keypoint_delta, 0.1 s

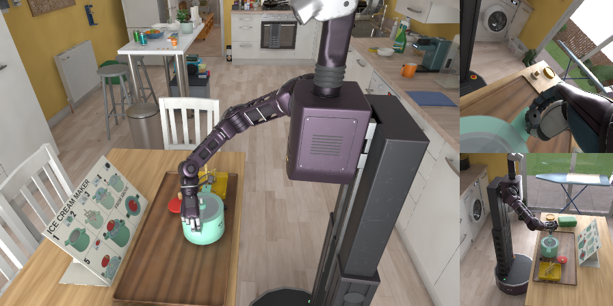R -136 800 735, 0 100 1, 9 1 -100, 20, tips 12 23 104, 21 55 106, 5 56 105, -8 33 51, -18 33 46. Base. Camera 956, -1 56 83, 100 2 0

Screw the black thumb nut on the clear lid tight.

R501500501511501482487500515t502513496i498491498m500492497r500500499l500501498 B500500500
